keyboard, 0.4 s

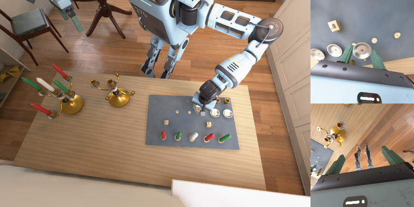R -391 433 613, 0 100 0, -72 0 69, 110. L 233 769 319, 1 100 -1, -86 2 51, 53. Base. Camera 837, -2 91 42, 100 3 0

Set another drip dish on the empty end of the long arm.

L> a90 r27 w15 q13 x4
